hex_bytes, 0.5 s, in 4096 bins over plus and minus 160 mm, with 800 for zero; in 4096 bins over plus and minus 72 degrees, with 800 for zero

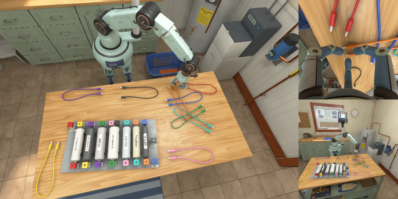R 252 882 563, -11 99 5, -40 0 -92, 27, tips 0 -21 132, 19 10 132, -19 11 132. Base. Camera 937, 4 90 44, 100 -4 0

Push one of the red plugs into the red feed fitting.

A106D47A480E8148BCCF7800800800800800800800800800800800800
